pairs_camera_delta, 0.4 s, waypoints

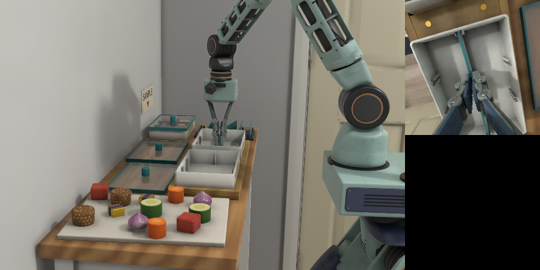R 51 13 1627, -2 97 23, -99 -5 13, 2. Base. Camera 459, 1 -97 -24

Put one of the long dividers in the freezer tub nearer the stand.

position x=+0 y=+2 z=+0 rotation rx=+0.1 ry=+0.0 rz=-0.1 grip=+15 | base forward=+0 left=+0 turn_left=+0.0
